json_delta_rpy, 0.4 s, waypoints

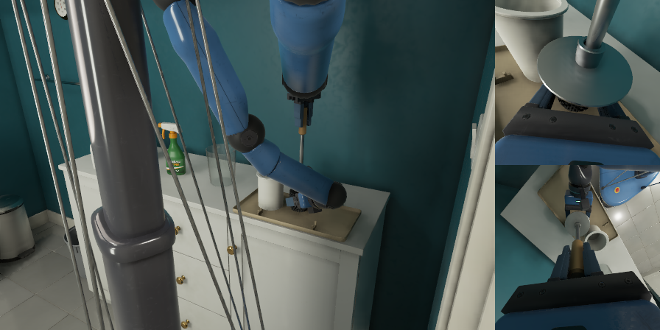R 488 269 310, 0 0 -100, -100 -4 0, 23. L 488 270 36, 17 86 -48, 98 -20 0, 71. Base. Camera -231 -589 604, 48 80 -37, 85 -52 -2

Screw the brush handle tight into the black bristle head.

{"right": {"position": {"x": 0.2, "y": 0.1, "z": 0.6}, "rotation": {"roll": 0.0, "pitch": 0.0, "yaw": -51.3}, "grip": 0.14}, "left": {"position": {"x": 0.1, "y": 0.2, "z": -0.3}, "rotation": {"roll": 0.1, "pitch": 0.0, "yaw": 0.1}, "grip": 0.65}, "base": {"forward": 0.0, "left": 0.1, "turn_left": 0.0}}
